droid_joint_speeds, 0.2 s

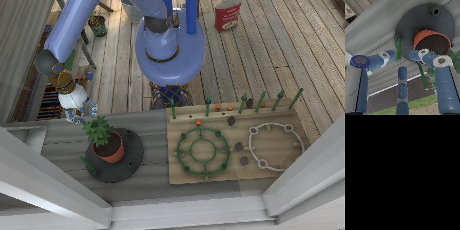R joints 28 25 -11 95 6 59 -70, 446 -284 198, 2 -1 -100, 88 48 2, 29, tips 0 -23 146, 19 11 146, -20 12 146. Torso joints 578. Base. Camera 920 60 887, -54 -3 -84, 5 100 -7

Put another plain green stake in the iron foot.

[-0.26, -0.59, 0.02, 0.48, -0.14, 0.10, 0.31, 0.79, 0.000, 0.000, 0.000, 0.000, 0.000, 0.000, 0.000, 0.000, 0.000, 0.000, 0.000, 0.000, 0.00]
